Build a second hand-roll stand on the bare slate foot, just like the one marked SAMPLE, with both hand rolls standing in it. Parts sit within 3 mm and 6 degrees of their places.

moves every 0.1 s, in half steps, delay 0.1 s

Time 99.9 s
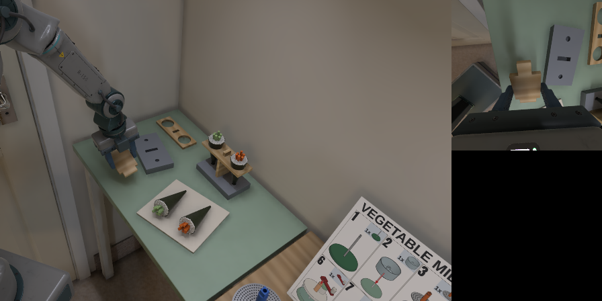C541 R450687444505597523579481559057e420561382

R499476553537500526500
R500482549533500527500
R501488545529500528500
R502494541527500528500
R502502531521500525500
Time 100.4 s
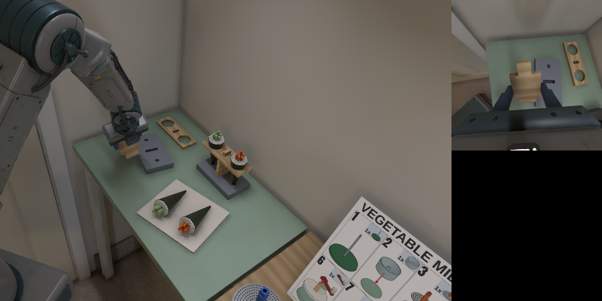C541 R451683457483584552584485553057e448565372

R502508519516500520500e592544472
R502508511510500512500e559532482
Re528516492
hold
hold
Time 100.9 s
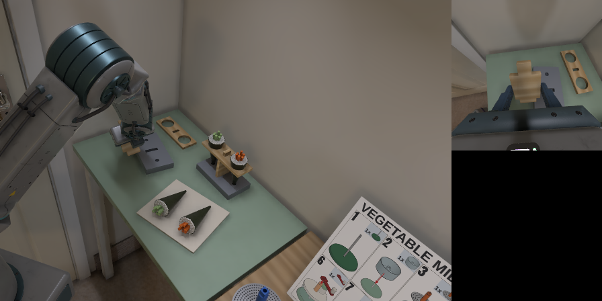C541 R451684459477579556585488552057e461571368

hold
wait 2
R513504515504500503500
R528508532507498504500
R543512550509498506500
R550512555511500506500
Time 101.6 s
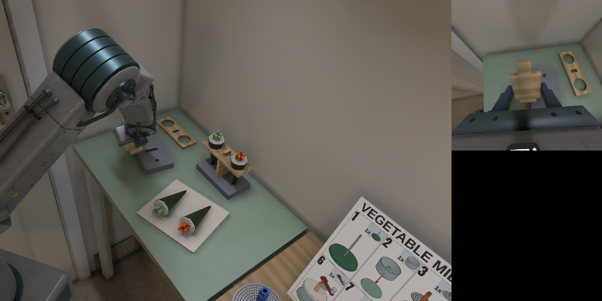C541 R455685463475577559584488552057e465577370

R541516547509500504500
R530520533507500504500
R515514517
R505508505502500500500
hold
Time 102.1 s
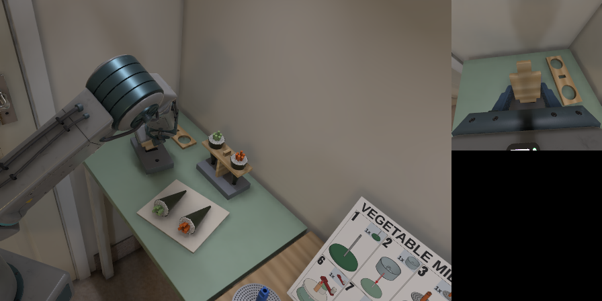C541 R463689473472572563585488552057e471585373

hold
hold
R500502500
R500504500
R502508500
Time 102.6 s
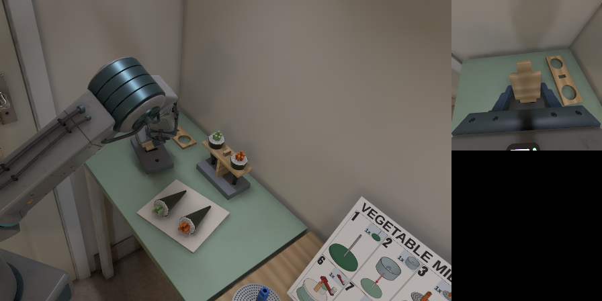C541 R463690472472572563585488552057e472586373

R500508498
R498506500
R494502501
R492504500504500503500
R496504497509502508500
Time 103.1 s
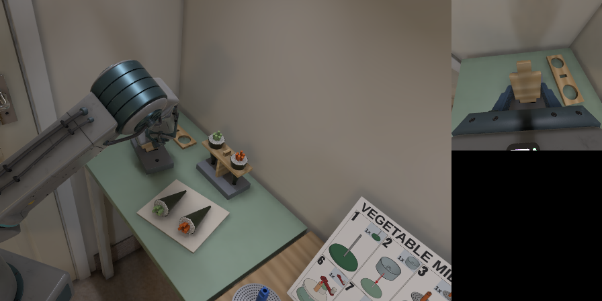C541 R462691473472572564585487552057e473587373

R503500495514502513500
R503500495515502515500
R503502495513500515500
R506504493513500515500
R506506493513502515500
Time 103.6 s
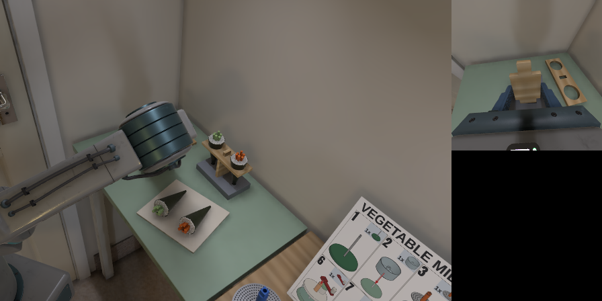C541 R463691471465559573587491549057e487600361

R506506493512502513500
R506506493512500513500
R506506493512500513500
R506508493510500512500
R506508493510500510500
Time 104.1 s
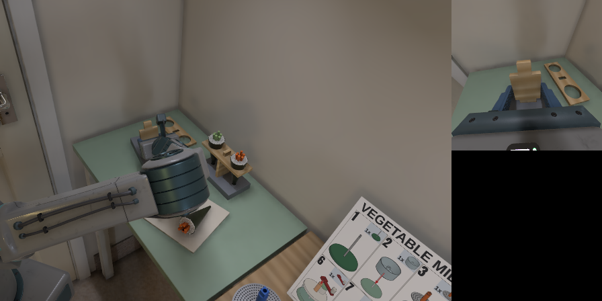C541 R465691470459543580588496547057e495614352

R506508493510500510500
R508508491510500510500
R508508493509500508500
R508508493505500505500
R505510495502500502500e504518489
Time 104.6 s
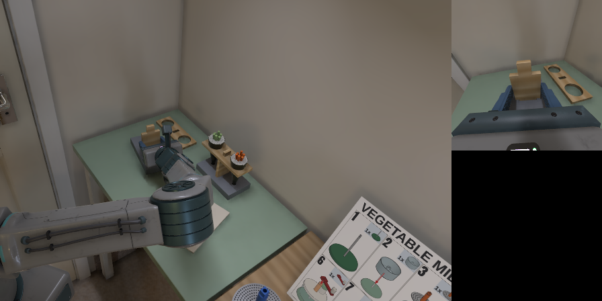C541 R466693469456533583588499547057e499625347

R503512496
R503510496
R503510496498500500500
hold
hold
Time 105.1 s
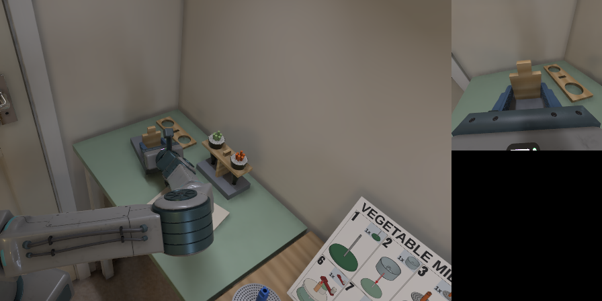C541 R466693469456532584588500547057e499628346

R500504498498500500521
R500500500500500500500
hold
hold
hold
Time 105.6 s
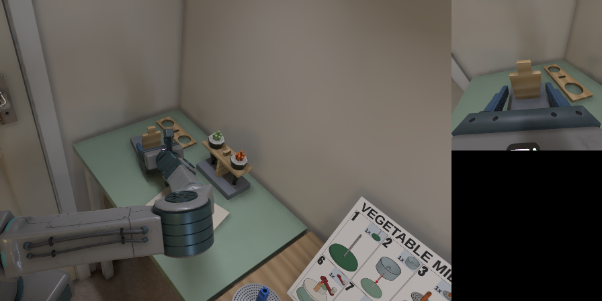C541 R466693469456531584588500547078e499628345

hold
hold
R506484489501496494500
R513466478503492484500
R516446473508484469500
R513434478512476453500
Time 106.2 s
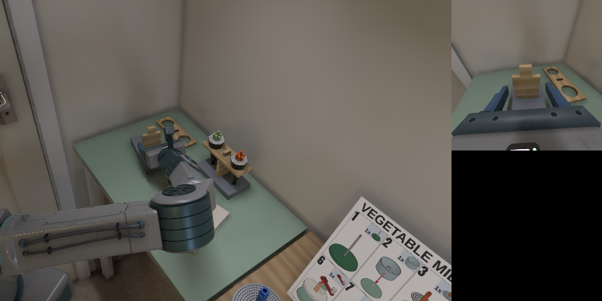C541 R469685464454535581583484554078e498619343

R510428490516468440500
R504428501520462435500
R503438513520458435500
R505450524520456435500
R507462534521456437500
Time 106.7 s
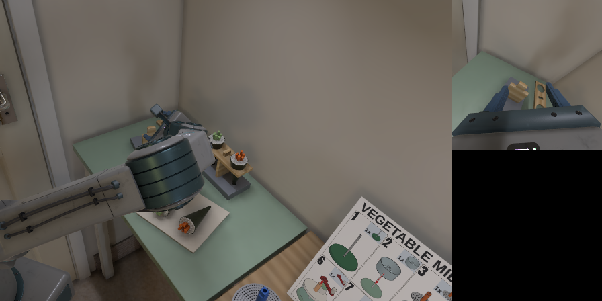C541 R470670466452549573540439568078e489597348

R510470543521454437500
R512480551521452439500
R511488557520452441500
R512496562520450441500
R513500564520448443500
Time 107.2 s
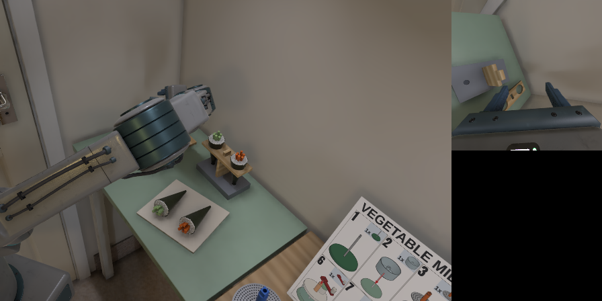C541 R473665480453563562470423556078e483595364

R513508564520446445500
R512516560519446447500
R512522551517444446500
R511528547517442448500
R508540542516440450500
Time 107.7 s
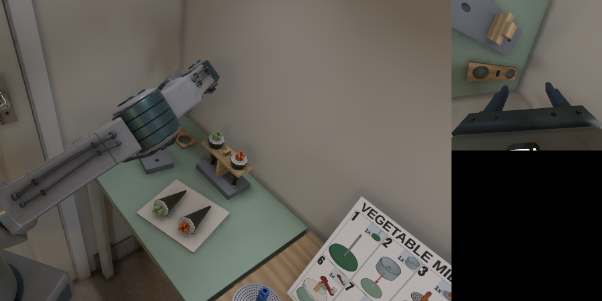C541 R477670496459577549414450506078e477605384

R507550536514438450500
R506558530514438452500
R505564524511438455500
R504566519509440459500
R501562516507446465500
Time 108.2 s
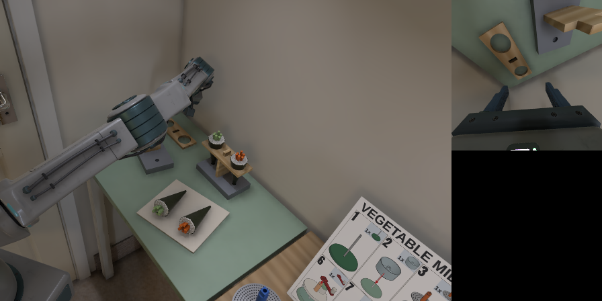C541 R478685502467587537412485456078e469620399

R500552512506460473500
R500540508502472480500
R501524504500484490500
R500510502501494496500
hold
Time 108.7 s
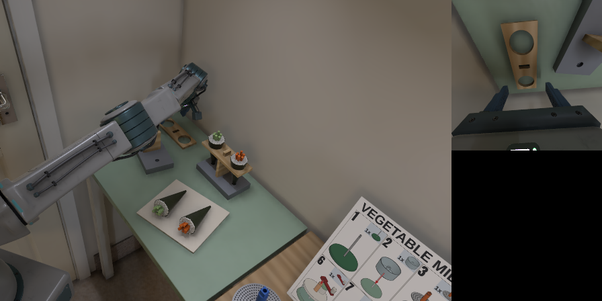C541 R478694504472591532424500435078e464627404

hold
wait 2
R500500500
hold
R500504500
R500514502
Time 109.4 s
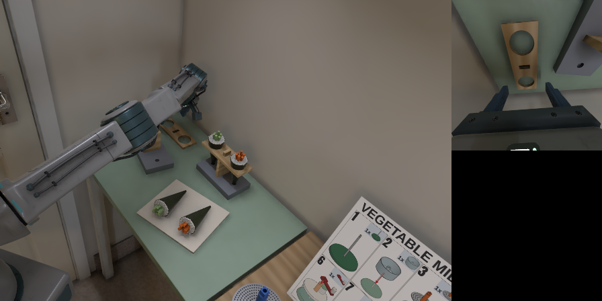C541 R478694504473591532423500436078e465627404

R499528504
R499540506
R497544505500502500500
R497536504
R500522502
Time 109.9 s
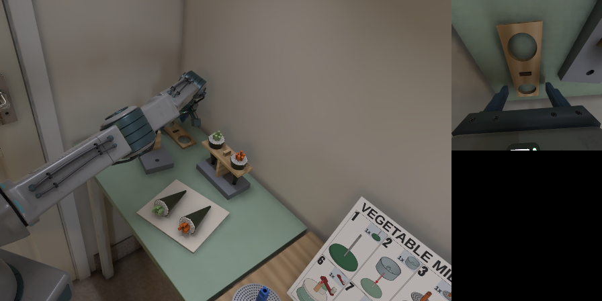C541 R478703506473591532423500436078e463633406

R500510500
hold
hold
R500500500500500500470
R500500500
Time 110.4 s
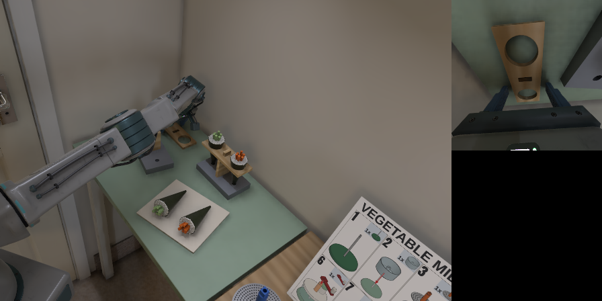C541 R478705506473591532423500436077e463634406

hold
hold
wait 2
R500482500501502496500
R498460498499504494500e513462486
R497434495499506487500e510434484
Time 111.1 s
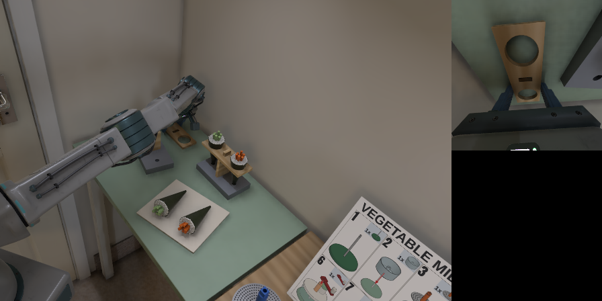C541 R478701506475591533422501437057e464630405

R495418495497510483500
R492400490495514476500
R487390485492518472500
R477392473486518469500
R463406462480518469500
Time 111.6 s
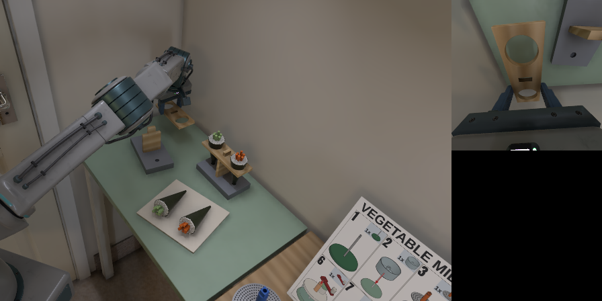C541 R476678503497595530417514447057e458602401

R445444442475518470500
R433486427473516474500e440430492
R441528431472512480500
R456552448475510485500
R472556470480506490500
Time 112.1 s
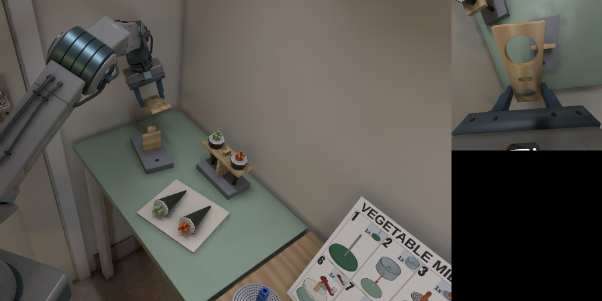C541 R462672487523597507414524454057e444587401

R483542482487504495500
R496524491
R499512496496500499500
hold
R500500502500500500500
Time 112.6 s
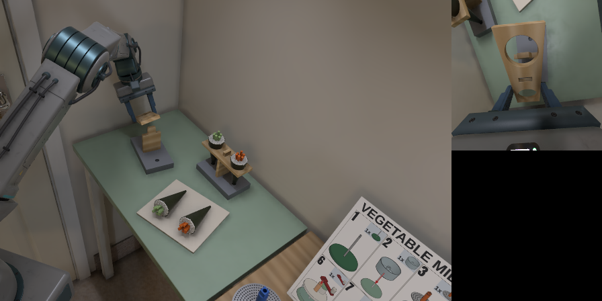C541 R459680484527596498414523454057e442590404

hold
hold
hold
R502498492
R508496483
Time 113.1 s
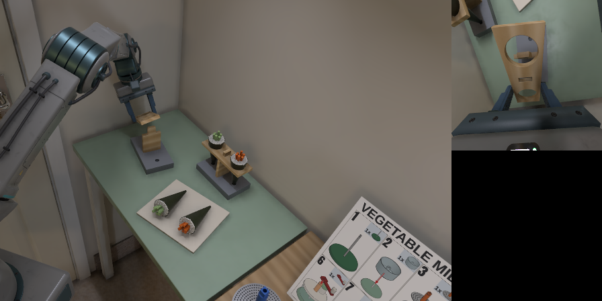C541 R459680483526596498414523454057e442590403

R512494474
R512494472
R512494474
R511496478
R507502485
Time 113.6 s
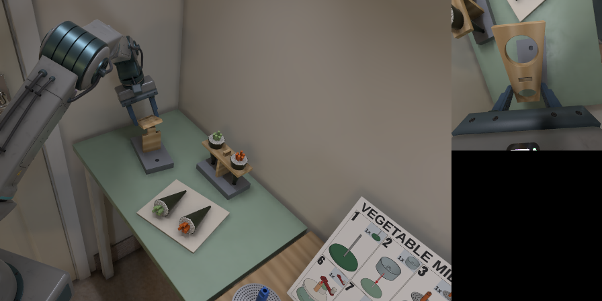C541 R462679477526596498414523454057e444585398

R506506491
R505506495
R505504497
R503500496
R503498496502500502500
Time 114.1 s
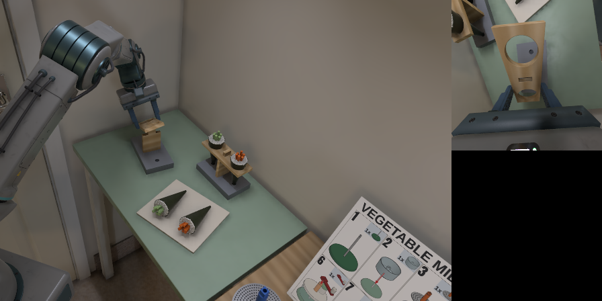C541 R463680475526596498414523455057e445584398

R504494499508498512500
R502494498516494520500
R502494498521494525500
R500492500525494528500
R500492500525496530500
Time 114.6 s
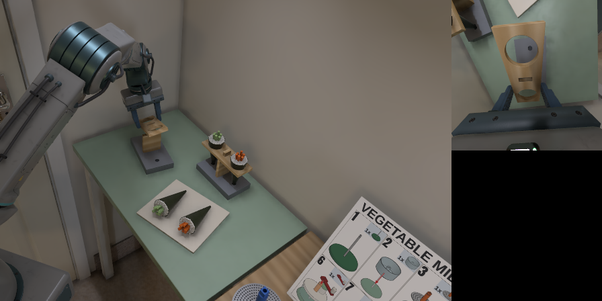C541 R463678475509599514413515454057e453581389

R502494500525496530500e564508448
R500496500525496530500
R500498498523498529500
R500498500519500524500
R500502500517500518500
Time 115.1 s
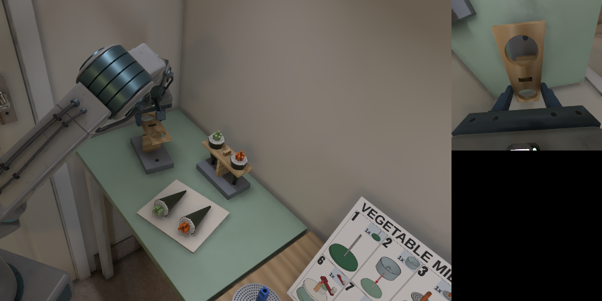C541 R463677475483592535411501454057e469585376

R500506502510500510500
R498508500
hold
R498502500
hold
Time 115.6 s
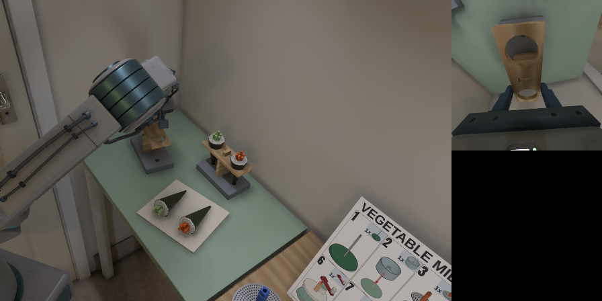C541 R463679475480590538411500454057e472587374

hold
R500508500
R500516500
R500518500
R500514500500500500520
R500508500
